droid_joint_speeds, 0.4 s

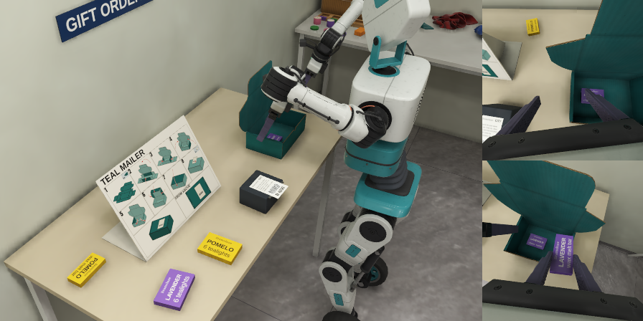R joints 143 37 -124 132 -82 62 78, 406 -135 204, 40 4 -91, 14 -99 2, 51. L joints 123 25 -117 120 -92 69 -78, 447 100 140, 37 7 -93, 17 -98 0, 114. Torso joints 381. Base. Camera -133 1454 1135, 35 -70 -62, -89 -45 0

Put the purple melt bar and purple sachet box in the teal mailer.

[-0.42, -0.69, -0.16, 0.00, -1.02, -0.06, 1.44, 0.68, 0.18, 0.58, -0.31, 0.26, -0.12, 0.13, 0.20, 0.11, 0.003, 0.000, 0.000, 0.000]
